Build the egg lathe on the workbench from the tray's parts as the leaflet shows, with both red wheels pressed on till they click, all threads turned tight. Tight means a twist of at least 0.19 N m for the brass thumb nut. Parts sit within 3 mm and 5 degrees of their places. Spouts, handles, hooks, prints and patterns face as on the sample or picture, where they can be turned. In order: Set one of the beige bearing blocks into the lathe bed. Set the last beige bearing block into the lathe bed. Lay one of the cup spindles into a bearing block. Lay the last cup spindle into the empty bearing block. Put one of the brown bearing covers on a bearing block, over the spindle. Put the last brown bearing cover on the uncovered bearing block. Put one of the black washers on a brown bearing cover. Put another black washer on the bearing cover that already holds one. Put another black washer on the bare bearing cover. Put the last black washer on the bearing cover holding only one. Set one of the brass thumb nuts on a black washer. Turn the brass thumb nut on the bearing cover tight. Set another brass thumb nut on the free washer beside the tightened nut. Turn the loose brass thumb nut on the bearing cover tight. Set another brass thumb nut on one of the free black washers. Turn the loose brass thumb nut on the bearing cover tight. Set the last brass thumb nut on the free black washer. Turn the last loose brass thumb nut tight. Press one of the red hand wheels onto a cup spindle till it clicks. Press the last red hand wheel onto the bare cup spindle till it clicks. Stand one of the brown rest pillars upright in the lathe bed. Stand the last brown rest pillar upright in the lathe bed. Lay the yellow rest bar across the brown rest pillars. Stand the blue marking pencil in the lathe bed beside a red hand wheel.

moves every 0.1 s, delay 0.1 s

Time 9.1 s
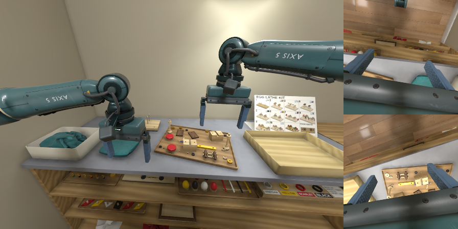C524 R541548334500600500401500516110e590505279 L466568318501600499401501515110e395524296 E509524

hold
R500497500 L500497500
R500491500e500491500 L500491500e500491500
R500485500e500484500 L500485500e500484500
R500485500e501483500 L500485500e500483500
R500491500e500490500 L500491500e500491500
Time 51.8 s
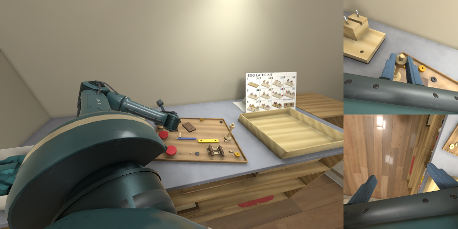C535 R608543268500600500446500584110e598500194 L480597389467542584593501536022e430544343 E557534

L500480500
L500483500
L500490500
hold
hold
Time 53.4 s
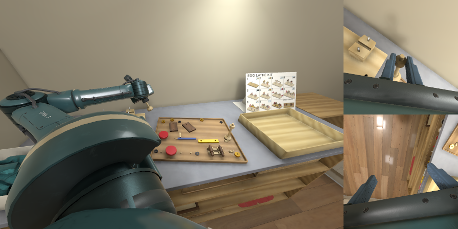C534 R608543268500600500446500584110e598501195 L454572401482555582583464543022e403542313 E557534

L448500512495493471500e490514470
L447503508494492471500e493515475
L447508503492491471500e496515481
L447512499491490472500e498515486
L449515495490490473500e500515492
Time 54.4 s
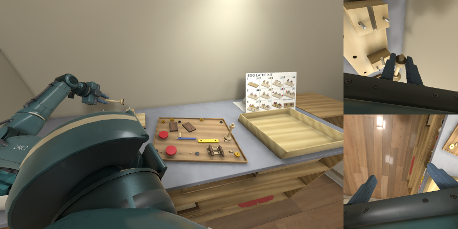C534 R608543268500600500446500584110e598500194 L399582402526574562499436577022e398557296 E557534

L458531490495496493500
L470533493498498498500
L484531496
L494525499
L499515500
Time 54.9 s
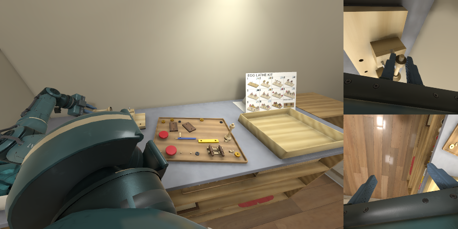C535 R608543268500600500446500584110e598500194 L381598397532575558486444581022e401562301 E557534

hold
hold
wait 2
L500500500
L500502500
L500504500
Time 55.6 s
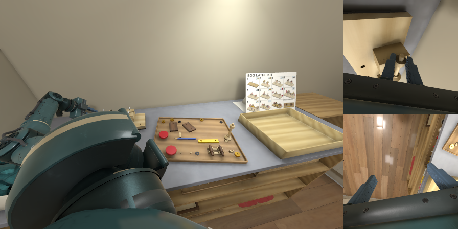C535 R608543268500600500446500584110e598500194 L380602397532575558486444581022e401563301 E557534

L500505500
L499505500
L499505500
L500505500
L501505500
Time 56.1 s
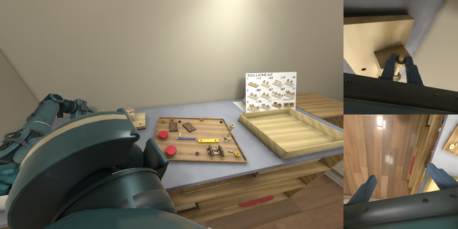C535 R608543268500600500446500584110e598500194 L380604397532575558486444581022e402564301 E557534

L500505500
L500504500
hold
hold
hold
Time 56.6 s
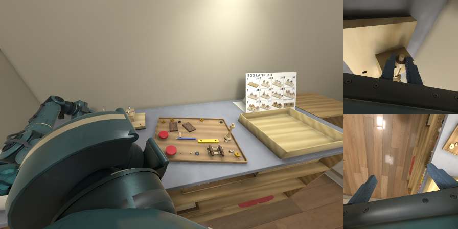C535 R608543268500600500446500584110e598500194 L380606397532575558486444581022e402565301 E557534

L500500500500500500518
hold
hold
hold
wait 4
L496491493
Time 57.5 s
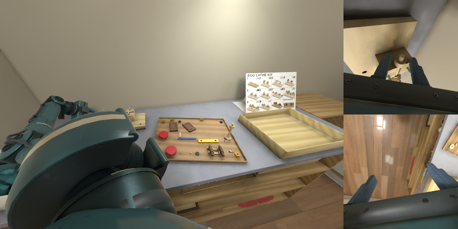C535 R608543268500600500446500584110e598500194 L380606397532575558486444581040e402565301 E557534

L493480485
L497468479
L508462478499500498500
L528464485496497495500
L548470495493493490504
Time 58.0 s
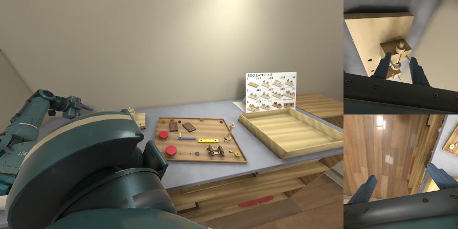C534 R608543268500600500446500584110e598500194 L380594389532575557485444582040e399562293 E557534

L558477502488489485500e496486496
L558482505484486480500
L558485507481485478500
L556487507479484478500
L556488506478483479500
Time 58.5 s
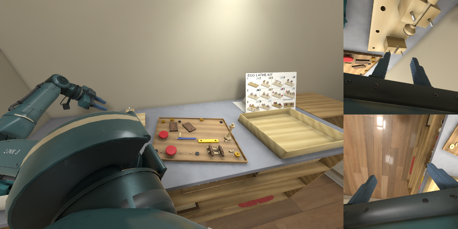C534 R608543268500600500446500584110e598500195 L408582390542577547455472585044e397555291 E557534

L555488506477483480500
L555489506476483481500
L556490505475483482500
L556491503474483483500
L556491502473483484500
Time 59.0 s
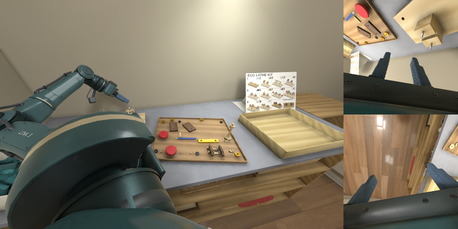C535 R608543268500600500446500584110e598500194 L438576393557577530430526566044e399549303 E557534

L556493501472483486500
L556494499471484488500
L556495498471485489500
L556495497471485489500
L556497495470485491500
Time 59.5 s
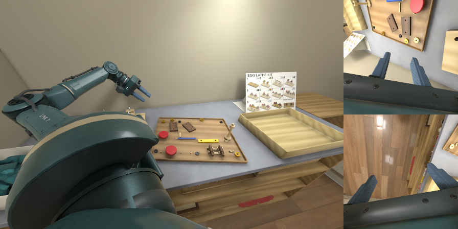C535 R608543268500600500446500584110e598500194 L468573393569572510428567519044e405543317 E557534

L556498493469486493500
L555498492468486494500
L555500491468487495500
L555501490468487496500
L554502488468488497500
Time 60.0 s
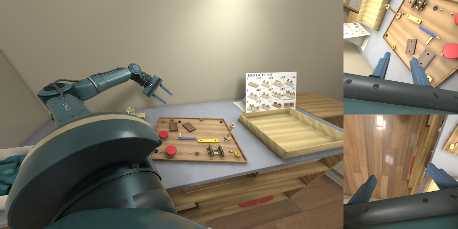C535 R608543268500600500446500584110e598500194 L498572389577563490439569460044e416541331 E557534

L554503487467489499500
L553504487467490500500
L554505486467491501500
L555506485468492502500
L557508485473494503500
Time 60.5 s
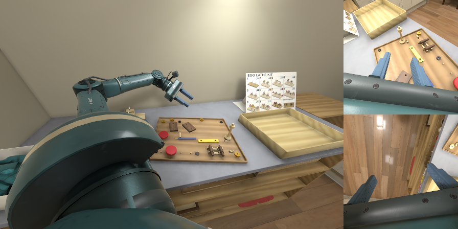C535 R608543268500600500446500584110e598500194 L527574382582550471452530417044e431542343 E557534

L559511485479495503500
L560516484487497502500
L557520485494498501500e539507513
L548525486e533509508
L537527487e527516505
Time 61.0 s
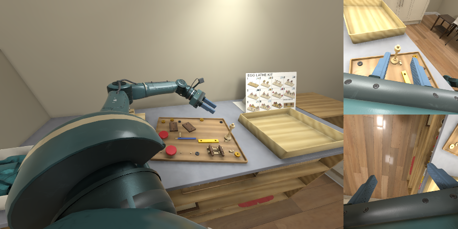C535 R608543268500600500446500584110e598500194 L557581374582543462458499409044e452547353 E557534

L525525490e519519502
L517519493
L509510496
hold
hold
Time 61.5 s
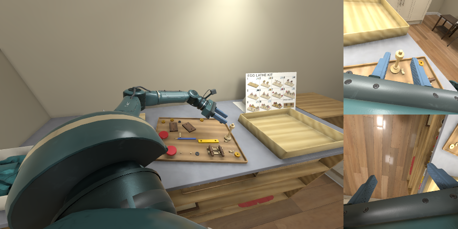C535 R608543268500600500446500584110e598501194 L571592369582543462459499409044e461554354 E557534

hold
hold
L505505498
L511510495e508513499
L515513493e512516499
L516513493e512515498
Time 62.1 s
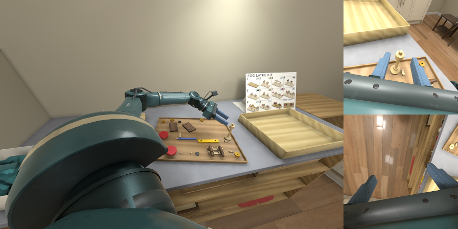C534 R608543268500600500446500584110e598501194 L573594368582543462459499409044e463556354 E557534

L514510494
L511510495
L508506497
L504504498
L502501499
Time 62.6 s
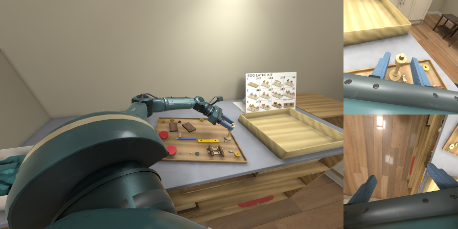C535 R608543268500600500446500584110e598500194 L579600365582543462459499409044e469562353 E557534

hold
hold
L500500500500500499460
L500500500500500499460
L499500500500500500460
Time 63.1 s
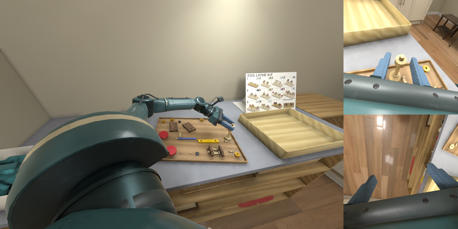C535 R608543268500600500446500584110e598500194 L580600365582542462459499409038e469562353 E557534

L500500500500500500467
L500500500
hold
L500499500
L500496500
L500491500
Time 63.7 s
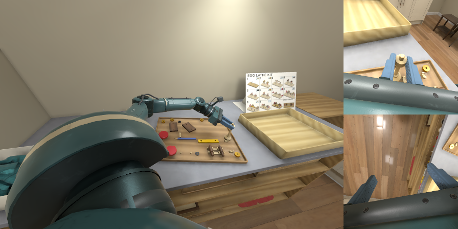C535 R608543268500600500446500584110e598500194 L580600365582542462459499409022e469562353 E557534

L500485500
L500480500
L500480500
L500483500
L500490500
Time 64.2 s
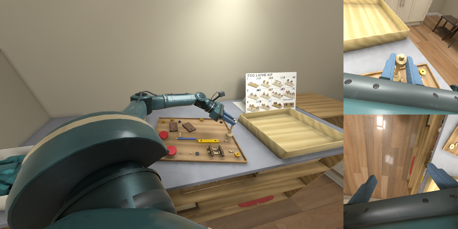C535 R608543268500600500446500584110e598501194 L580592365582542462459499409022e468559354 E557534

hold
hold
L499489500
L495478502
L478476507501500502500
